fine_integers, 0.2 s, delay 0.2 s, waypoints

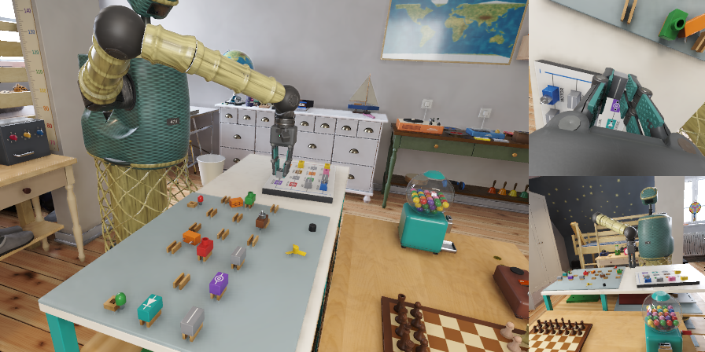R 730 53 109, 1 -1 -100, -92 -40 0, 22. Base. Camera 1306 -755 441, -59 73 -34, 77 64 5
73037,5268,10864,26170,-17232,197,2173,0,0,0

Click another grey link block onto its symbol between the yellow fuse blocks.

71182,15603,10914,26000,-17767,84,42,2,0,4
